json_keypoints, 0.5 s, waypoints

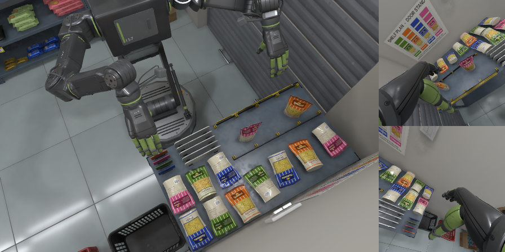R 599 -96 405, 0 0 -100, 100 0 0, 96, tips 15 -12 123, 21 106 124, 4 106 125, -13 107 122, -28 104 102. L 462 398 321, 0 0 -100, -100 0 0, 96, tips 15 12 123, 21 -106 124, 4 -106 125, -13 -107 122, -28 -104 102. Base. Camera 929 -69 1170, -37 11 -92, 38 92 -4
{"right": {"points": [599.4, -95.7, 524.6, 541.0, -95.9, 404.8, 657.0, -95.8, 404.4], "thumb": [14.9, -12.0, 123.1], "index": [21.1, 105.6, 124.2], "middle": [3.9, 106.3, 125.3], "ring": [-12.6, 106.7, 121.6], "little": [-28.2, 104.3, 102.2]}, "left": {"points": [462.1, 398.3, 441.3, 403.8, 398.1, 321.5, 519.8, 398.1, 321.2], "thumb": [15.0, 12.0, 123.1], "index": [21.1, -105.7, 124.2], "middle": [4.0, -106.2, 125.3], "ring": [-12.6, -106.9, 121.5], "little": [-28.2, -104.4, 102.2]}, "base": [0.0, 0.0, 0.000]}

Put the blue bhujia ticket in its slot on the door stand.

{"right": {"points": [599.5, -95.6, 525.0, 541.3, -95.7, 405.1, 657.3, -95.6, 404.9]}, "left": {"points": [462.3, 398.4, 441.6, 404.2, 398.3, 321.7, 520.2, 398.3, 321.5]}, "base": [12.6, 40.7, -0.069]}
